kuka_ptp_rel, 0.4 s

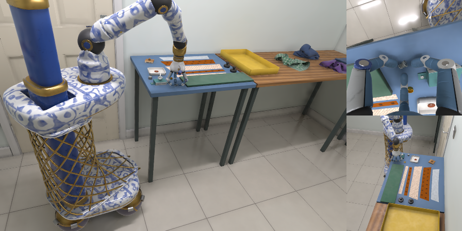R joints 56 52 45 106 -53 45 -87, 482 -176 811, 0 -1 -100, -25 97 -1, 32, tips 0 -24 132, 21 12 133, -21 12 133. Torso joints 529. Base. Camera -520 -862 1404, 69 47 -56, 61 -79 10

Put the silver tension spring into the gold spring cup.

PTP_REL {A1 -0.63, A2 0.91, A3 -0.97, A4 -0.16, A5 -0.81, A6 -0.90, A7 0.54}
